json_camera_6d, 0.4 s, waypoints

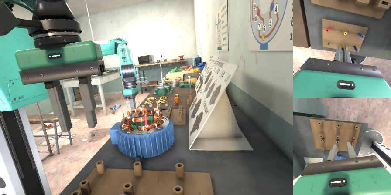R -113 40 281, 14 96 23, -99 14 -1, 32. L -71 64 920, 13 97 23, -23 25 -94, 7. Base. Camera 1122, -13 -96 -23
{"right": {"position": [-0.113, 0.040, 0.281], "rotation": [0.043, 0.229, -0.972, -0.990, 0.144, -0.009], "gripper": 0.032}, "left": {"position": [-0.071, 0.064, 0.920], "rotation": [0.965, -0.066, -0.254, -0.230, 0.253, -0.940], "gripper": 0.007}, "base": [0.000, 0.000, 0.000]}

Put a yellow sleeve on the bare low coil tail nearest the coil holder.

{"right": {"position": [-0.113, 0.040, 0.281], "rotation": [0.037, 0.238, -0.970, -0.989, 0.145, -0.002], "gripper": 0.032}, "left": {"position": [-0.081, -0.003, 0.884], "rotation": [0.965, -0.067, -0.255, -0.230, 0.252, -0.940], "gripper": 0.000}, "base": [0.000, 0.000, 0.000]}
